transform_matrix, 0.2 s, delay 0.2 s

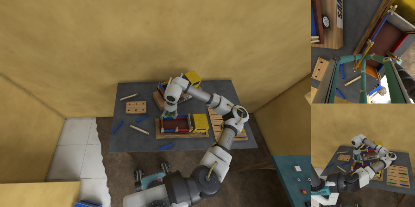R 467 -216 937, 2 -1 -100, -97 23 -2, 0, tips 0 -9 199, 4 3 199, -5 4 199. Base. Camera 106 -26 1810, 48 -13 -87, -26 -97 0
matrix: -0.230 -0.973 0.016 0.467 -0.973 0.230 -0.005 -0.216 0.002 -0.017 -1.000 0.937; gripper: 0.000; thumb: 0.000 -0.009 0.199; index: 0.004 0.003 0.199; middle: -0.005 0.004 0.199
base: 0.000 0.000 0.000

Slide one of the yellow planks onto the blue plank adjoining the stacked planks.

matrix: -0.222 -0.975 0.016 0.467 -0.975 0.222 -0.004 -0.217 0.001 -0.016 -1.000 0.925; thumb: 0.000 -0.006 0.198; index: 0.001 0.001 0.198; middle: -0.002 0.002 0.198
